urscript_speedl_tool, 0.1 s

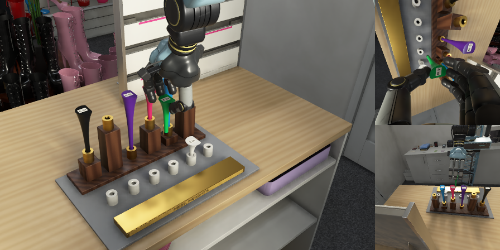R -30 493 831, -16 92 34, -58 -37 72, 34, tips 0 -27 176, 30 22 177, 0 31 179, -30 22 177. Camera 736, 2 57 82, 100 -3 0

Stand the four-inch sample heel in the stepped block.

speedl(in_tool([-0.192, 0.072, -0.034, 0.00, 0.00, 0.00]), a=5)
rq_move(223)
set_thumb([0.000, 0.000, 0.000])
set_index([0.000, 0.000, 0.000])
set_middle([0.000, 0.000, 0.000])
set_ring([0.000, 0.000, 0.000])
